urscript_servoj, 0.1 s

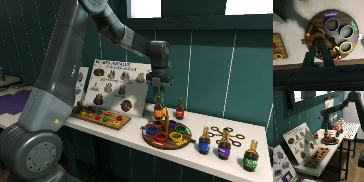R joints 7 38 75 0 67 -7, 589 -130 154, 1 0 -100, 0 -100 0, 18. Torso joints 476. Base. Camera -147 -441 494, 81 47 -35, 49 -87 -2
servoj([0.1231, 0.6667, 1.3064, 0.0021, 1.1608, -0.1231])
rq_move(214)
set_torso([0.476])
set_base([0.000, 0.000, 0.0000])

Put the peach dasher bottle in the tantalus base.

servoj([0.1221, 0.6763, 1.3228, 0.0040, 1.1360, -0.1233])
rq_move(254)
set_base([0.000, 0.000, 0.0001])
